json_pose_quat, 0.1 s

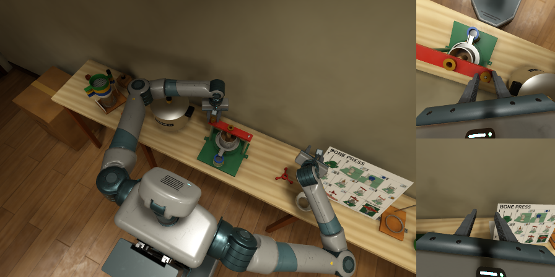R 645 -421 347, 81 -14 -57, -17 -99 0, 53. L 634 101 254, 0 0 -100, -48 88 0, 39. Base. Camera -35 -141 1411, 43 16 -89, 44 -90 5
{"right": {"position": [0.645, -0.421, 0.347], "rotation": [0.041, 0.883, -0.076, 0.461], "gripper": 0.053}, "left": {"position": [0.634, 0.101, 0.254], "rotation": [0.000, 0.250, -0.968, -0.002], "gripper": 0.039}, "base": [0.000, 0.000, 0.000]}

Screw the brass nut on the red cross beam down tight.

{"left": {"position": [0.633, 0.101, 0.254], "rotation": [-0.002, 0.361, -0.932, 0.001]}}
